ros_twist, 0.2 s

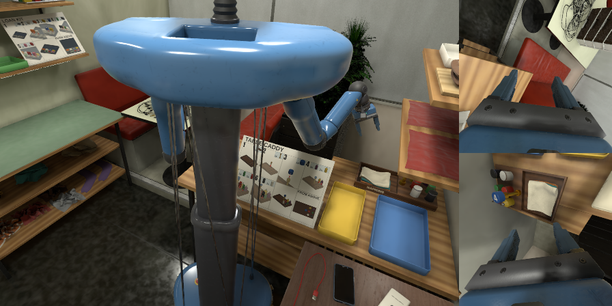R 446 -650 282, -1 -47 -88, 1 88 -47, 70. L 502 265 299, 62 0 -79, 79 0 62, 70. Base. Camera -787 -118 915, 82 10 -56, 13 -99 2

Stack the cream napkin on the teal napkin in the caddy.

finished: true
